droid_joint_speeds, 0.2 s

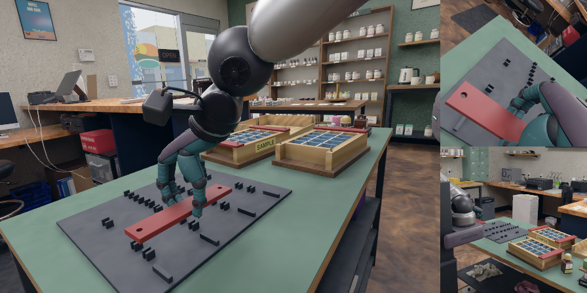R joints -91 65 -56 96 42 22 30, 456 389 104, 0 0 -100, 100 -3 0, 35, tips 15 22 124, 24 71 125, 6 71 125, -9 41 58, -20 38 56. Torso joints 757. Base. Camera 178 621 291, 62 -74 -26, -78 -63 -8

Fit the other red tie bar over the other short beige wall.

[0.77, -1.00, 0.89, 0.77, -0.20, -1.04, -1.27, 0.80, 0.000, 0.000, 0.000, 0.000, 0.000, 0.000, 0.000, 0.000, 0.000, 0.000, 0.000, 0.000, 0.000, 0.000, 0.000, 0.000, 0.000, 0.000, 0.00]
